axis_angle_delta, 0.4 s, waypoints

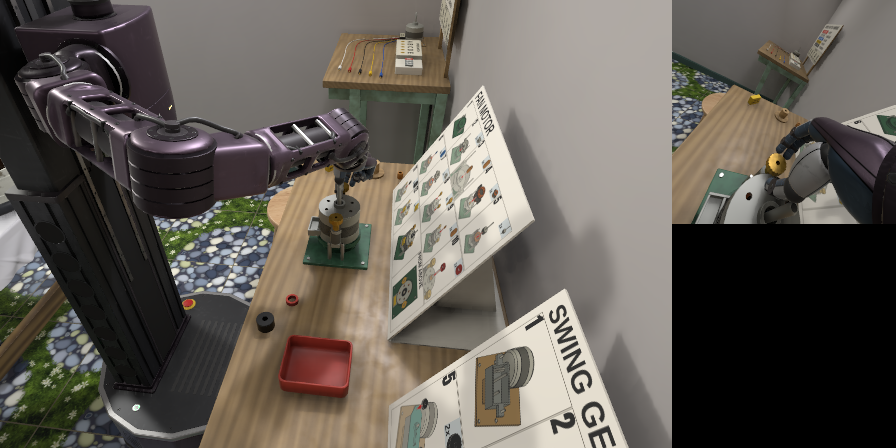R 477 -32 111, -14 9 -99, 32 95 5, 32, tips 13 17 104, 20 62 106, 6 62 105, -8 34 55, -18 33 50. Base. Camera 542 -719 578, -9 77 -63, 99 12 0

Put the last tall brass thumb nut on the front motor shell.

position: -0.2 0.1 0.0; rotation: -0.58 -0.82 0.00 5.4; gripper: 3.5; thumb: 0.0 -0.2 0.0; index: 0.0 0.0 0.0; middle: 0.0 0.0 0.0; ring: 0.0 0.0 -0.1; little: 0.0 0.0 0.0
base: 0.0 0.0 0.0
